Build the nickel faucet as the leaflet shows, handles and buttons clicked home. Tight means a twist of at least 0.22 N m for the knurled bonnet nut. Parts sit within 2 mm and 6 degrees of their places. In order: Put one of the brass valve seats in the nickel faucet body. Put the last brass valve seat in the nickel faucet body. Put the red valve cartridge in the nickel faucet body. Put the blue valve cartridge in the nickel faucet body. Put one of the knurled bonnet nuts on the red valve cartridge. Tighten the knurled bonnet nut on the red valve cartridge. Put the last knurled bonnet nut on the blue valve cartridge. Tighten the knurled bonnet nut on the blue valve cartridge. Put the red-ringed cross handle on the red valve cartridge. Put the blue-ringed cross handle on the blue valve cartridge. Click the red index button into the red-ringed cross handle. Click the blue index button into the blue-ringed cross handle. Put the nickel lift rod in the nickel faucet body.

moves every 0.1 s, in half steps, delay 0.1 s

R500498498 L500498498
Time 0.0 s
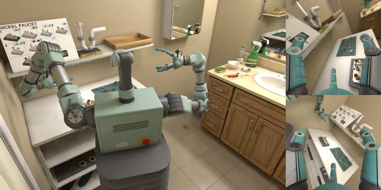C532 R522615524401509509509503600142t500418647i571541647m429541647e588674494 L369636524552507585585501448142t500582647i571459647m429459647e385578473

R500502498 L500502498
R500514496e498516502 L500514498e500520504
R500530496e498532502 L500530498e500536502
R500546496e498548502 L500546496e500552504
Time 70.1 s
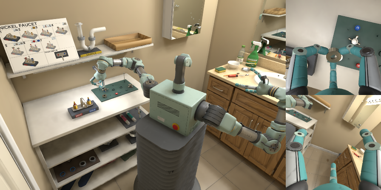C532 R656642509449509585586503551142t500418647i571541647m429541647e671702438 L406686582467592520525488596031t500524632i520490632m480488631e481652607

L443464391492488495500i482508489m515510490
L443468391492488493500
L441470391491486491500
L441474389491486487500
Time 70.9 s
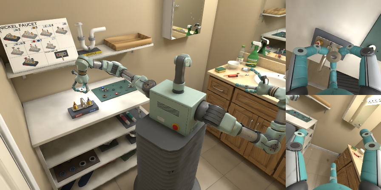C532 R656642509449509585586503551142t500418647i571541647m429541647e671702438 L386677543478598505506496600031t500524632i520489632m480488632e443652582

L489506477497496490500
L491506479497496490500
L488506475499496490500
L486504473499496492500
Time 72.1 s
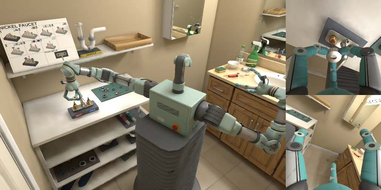C532 R656642509449509585586503551142t500418647i571541647m429541647e671702438 L379684529499600500496500600031t500524632i520489632m480488632e430655565

L500506496
L500504496
hold
hold
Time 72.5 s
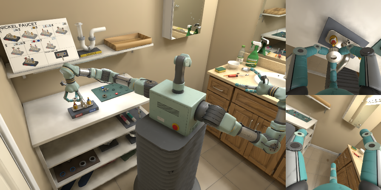C532 R656642509449509585586503551142t500418647i571541647m429541647e671702438 L379686528500600500495500600031t500524632i520489632m479488632e430656565

L500500498
hold
hold
hold
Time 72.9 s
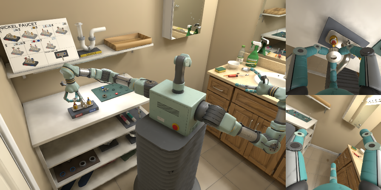C532 R656642509449509585586503551142t500418647i571541647m429541647e671702438 L379687528500600500495500600031t500524632i520489632m479488632e430656565

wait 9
L486500505504500498500
L475506510506500498500
L476512507
L486518503
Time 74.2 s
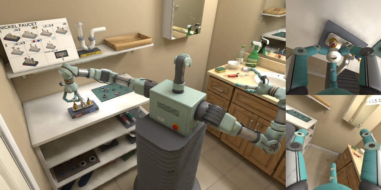C532 R656642509449509585586503551142t500418647i571541647m429541647e671702438 L376688530501600502495498600031t500524632i520489632m479488632e429656564

L496522500
L500524500
L500528498
L500528498
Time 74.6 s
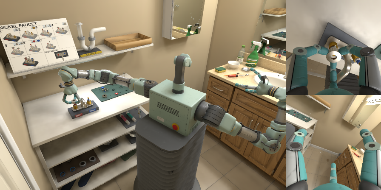C532 R656642509449509585586503551142t500418647i571541647m429541647e671702438 L375692530501600502495498600031t500524632i520489632m479488632e429657564

L500530496
L500526496
L500518496
hold
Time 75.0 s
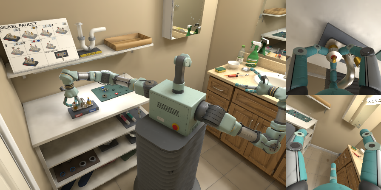C532 R656642509449509585586503551142t500418647i571541647m429541647e671702438 L375698530501600502495498600031t500524632i520489632m479488632e430659565

hold
hold
L498500498500514500500
L498500498500528500500
L500500498500536500500
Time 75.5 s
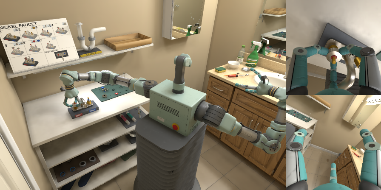C532 R656642509449509585586503551142t500418647i571541647m429541647e671702438 L375698530501600502498498600031t500524632i519489632m479489632e430659565

L500500498500536500500
L500500498500536500500
L500500498500538498500
L500500498502538498500
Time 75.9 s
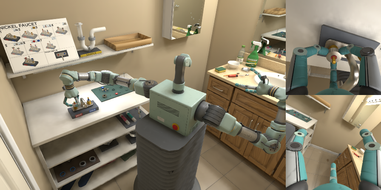C532 R656642509449509585586503551142t500418647i571541647m429541647e671702438 L375698530501600502520498598031t500524632i519489632m479489632e430660565

L500500498502536500500
L500500498500524500500
L500500498500512500500
hold
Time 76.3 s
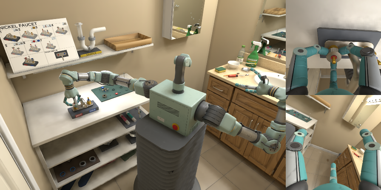C532 R656642509449509585586503551142t500418647i571541647m429541647e671702438 L375698530502600502541497591031t500524632i519489632m479489632e430660565

hold
L500500498500496500500t500491494i488506493m512508493
L500500498498490500500t500497498i495502498m504503498
L500498498498482502500t500501500i500499500m499500500
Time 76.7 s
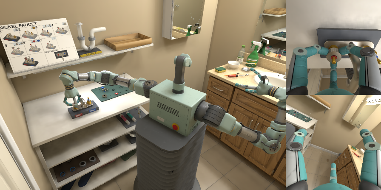C532 R656642509449509585586503551142t500418647i571541647m429541647e671702438 L375698530502600502541498591031t500524632i519489632m479489632e430660565

L500496500498478502500t500502500i502499500m498499500
L500494500498478502500t500503500i503498500m497499500
L500492498498482502500t500504500i503498500m497498500
L500490498t500508503i511494506m490494507
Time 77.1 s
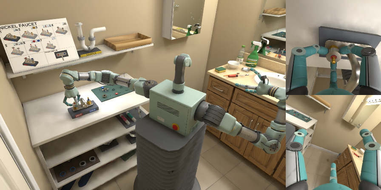C532 R656642509449509585586503551142t500418647i571541647m429541647e671702438 L375698530501600501530499595036t500526632i522488632m477487632e430660566

L500490498t500512511i517490514m487492513
L498490494t500522513i518489511m481488512
L497492490t500526509i522487507m478486507
L497492488t500524504i519489503m481489503
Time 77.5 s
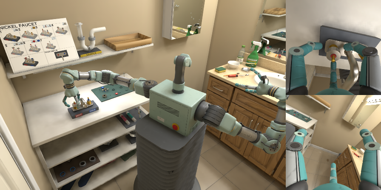C532 R656642509449509585586503551142t500418647i571541647m429541647e671702438 L375697530500600500526500597070t500542643i538478644m462478644e431659566

L497492488
L497490488m495497500
L497490486
L497492486
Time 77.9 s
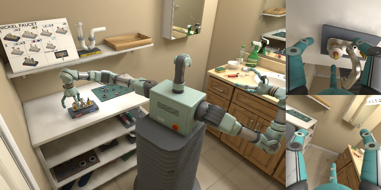C532 R656642509449509585586503551142t500418647i571541647m429541647e671702438 L374695529500600500526500597114t500565647i556468647m444468647e430659564

L497496488
L499498488
L499498488
L497498488
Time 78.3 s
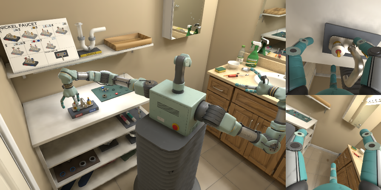C532 R656642509449509585586503551142t500418647i571541647m429541647e671702438 L374695527500600500526500597115t500566647i557467647m444467647e429659563

L497498488
L497500488
L497500486
L497498488
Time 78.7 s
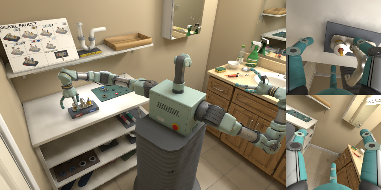C532 R656642509449509585586503551142t500418647i571541647m429541647e671702438 L374695525500600500526500597115t500566647i557467647m444467647e428659562

L497498488
L497498488
L497498488
L497498488
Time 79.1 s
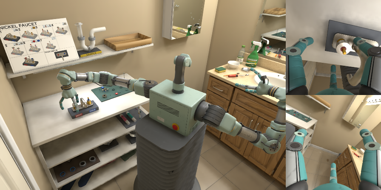C532 R656642509449509585586503551142t500418647i571541647m429541647e671702438 L373695523500600500526500597115t500566647i557467647m444467647e427659560

L499498488
L499498490
hold
hold
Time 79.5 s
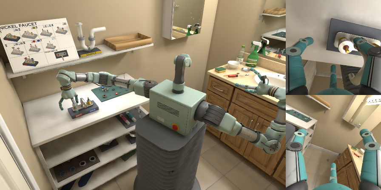C532 R656642509449509585586503551142t500418647i571541647m429541647e671702438 L373695521500600500526500597115t500566647i557467647m444467647e427659559

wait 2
L497498488
L497498478
L506498474
L518498473
